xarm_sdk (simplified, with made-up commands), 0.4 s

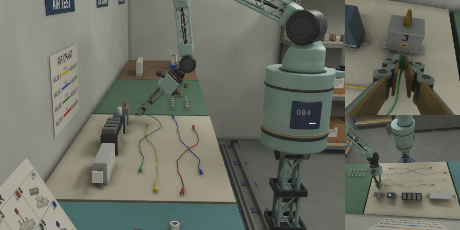R -293 -702 916, -1 -69 -72, -100 2 0, 11. Base. Camera 1775 -593 1484, -96 2 -27, 2 100 2
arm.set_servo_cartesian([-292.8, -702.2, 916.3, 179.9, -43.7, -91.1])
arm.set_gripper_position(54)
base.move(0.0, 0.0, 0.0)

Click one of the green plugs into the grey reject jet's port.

arm.set_servo_cartesian([-293.4, -722.9, 916.3, 179.9, -43.6, -91.1])
arm.set_gripper_position(0)
base.move(-0.2, 0.0, 0.0)
